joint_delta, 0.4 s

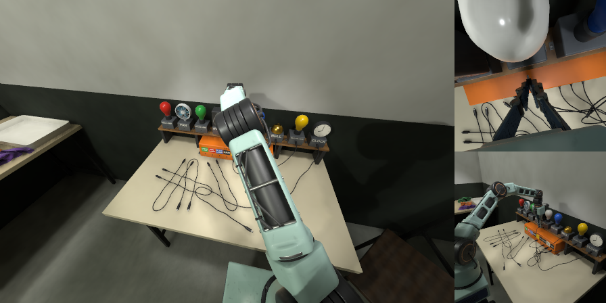R joints -38 56 -36 57 29 66 7, 678 239 983, 16 0 -99, 1 -100 0, 11. Torso joints 371. Base. Camera 2 151 1512, 72 14 -69, 19 -98 0

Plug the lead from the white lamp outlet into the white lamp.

R505512500485502498512489 B500500500
